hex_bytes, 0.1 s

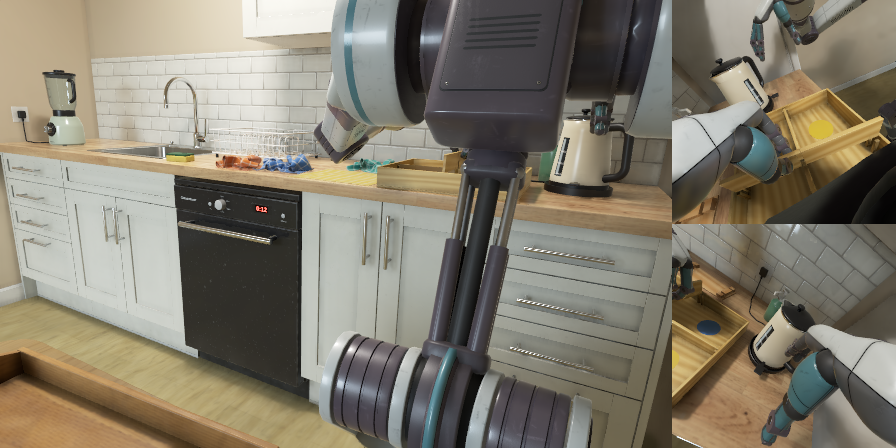R 654 24 1104, 0 100 0, 48 0 88, 119, tips 21 -14 152, 30 130 154, 6 130 155. L 392 116 1359, -7 98 -19, -90 1 44, 2, tips 22 -45 153, 31 -66 154, 6 -68 154. Base. Camera 1128, 1 25 97, 100 -3 0

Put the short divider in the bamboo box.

8008008008008008000008008008008008008008008008007FD7FE80A800800800FFF800800800800800800800800800800800800
